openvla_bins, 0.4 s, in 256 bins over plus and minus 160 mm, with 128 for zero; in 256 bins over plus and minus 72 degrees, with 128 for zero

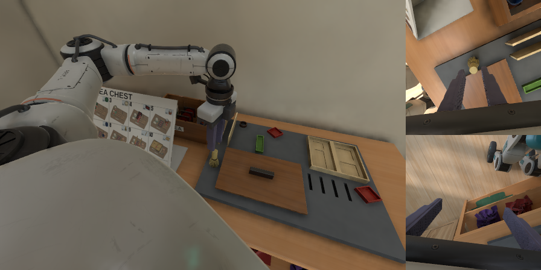R 366 324 -5, 0 72 69, -66 -52 54, 128. L 39 25 535, -1 71 70, 57 -57 59, 34. Base. Head 49 44. Camera 531, 0 -72 -69

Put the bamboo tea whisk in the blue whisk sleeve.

128 128 128 128 128 128 255 129 133 132 128 128 127 67 128 128 128 128 128
